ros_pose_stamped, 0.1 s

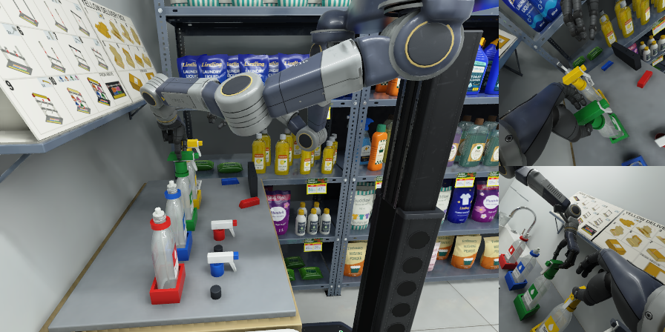R 454 -315 356, 48 42 -77, 58 50 64, 27, tips 15 26 125, 24 67 126, 7 68 125, -10 40 66, -21 39 59. L 565 -163 292, -1 -1 -100, -2 100 -1, 39, tips 15 -20 124, 23 -73 125, 6 -74 125, -10 -41 62, -22 -40 56. Base. Camera 384 679 563, -5 -93 -36, -100 5 -1
right_pose: {position: {x: 0.4543, y: -0.3153, z: 0.3559}, orientation: {x: 0.390, y: 0.855, z: 0.312, w: 0.141}}
right_gripper: {position: 0.0267}
right_thumb: {thumb_x: 0.0146, thumb_y: 0.0257, thumb_z: 0.1245}
right_index: {index_x: 0.0237, index_y: 0.0672, index_z: 0.1258}
right_middle: {middle_x: 0.0067, middle_y: 0.0676, middle_z: 0.1252}
right_ring: {ring_x: -0.0103, ring_y: 0.0404, ring_z: 0.0663}
right_little: {little_x: -0.0212, little_y: 0.0391, little_z: 0.0593}
left_pose: {position: {x: 0.5649, y: -0.1632, z: 0.2924}, orientation: {x: 0.008, y: -1.000, z: 0.007, w: 0.005}}
left_gripper: {position: 0.0385}
left_thumb: {thumb_x: 0.0147, thumb_y: -0.0198, thumb_z: 0.1243}
left_index: {index_x: 0.0234, index_y: -0.0731, index_z: 0.1250}
left_middle: {middle_x: 0.0058, middle_y: -0.0736, middle_z: 0.1251}
left_ring: {ring_x: -0.0101, ring_y: -0.0410, ring_z: 0.0616}
left_little: {little_x: -0.0216, little_y: -0.0397, little_z: 0.0557}
base: {forward: 0.0000, left: 0.0000, turn_left: 0.000}

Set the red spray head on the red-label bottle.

right_pose: {position: {x: 0.4542, y: -0.3154, z: 0.3559}, orientation: {x: 0.390, y: 0.855, z: 0.312, w: 0.141}}
right_gripper: {position: 0.0263}
right_thumb: {thumb_x: 0.0146, thumb_y: 0.0250, thumb_z: 0.1245}
right_middle: {middle_x: 0.0067, middle_y: 0.0677, middle_z: 0.1252}
right_little: {little_x: -0.0215, little_y: 0.0389, little_z: 0.0594}
left_pose: {position: {x: 0.5653, y: -0.1594, z: 0.3130}, orientation: {x: 0.008, y: -1.000, z: 0.007, w: 0.005}}
left_gripper: {position: 0.0352}
left_thumb: {thumb_x: 0.0148, thumb_y: -0.0218, thumb_z: 0.1243}
left_index: {index_x: 0.0234, index_y: -0.0725, index_z: 0.1250}
left_middle: {middle_x: 0.0058, middle_y: -0.0716, middle_z: 0.1250}
left_ring: {ring_x: -0.0102, ring_y: -0.0410, ring_z: 0.0630}
left_little: {little_x: -0.0210, little_y: -0.0397, little_z: 0.0572}
